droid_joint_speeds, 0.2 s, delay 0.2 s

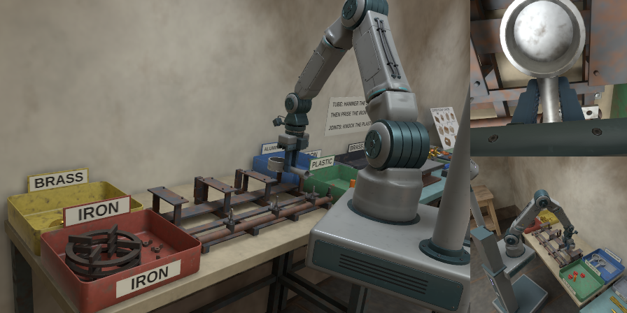R joints 50 33 12 116 -15 32 -9, 405 -295 92, 0 -3 -100, -31 -95 3, 22. Torso joints 574. Base. Camera -30 960 470, 44 -86 -26, -87 -48 9

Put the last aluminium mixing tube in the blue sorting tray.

[0.09, 0.24, -0.12, -0.59, -0.09, 0.26, -0.21, 1.00, 0.000, 0.000, 0.000, 0.00]
